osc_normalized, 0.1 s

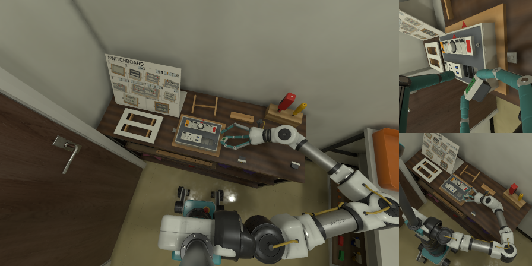R 465 -100 128, 11 80 -59, -68 -37 -63, 45, tips 0 -27 200, 26 14 200, -26 13 200. Base. Camera 160 -5 954, 36 4 -93, 9 -100 -1

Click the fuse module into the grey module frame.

[-0.006, 0.125, -0.010, 0.075, -0.183, 0.080, 0.66, 0.000, 0.000, 0.000, -0.006, 0.000, 0.000, 0.000, 0.000, 0.000, 0.000, 0.000, 0.000]
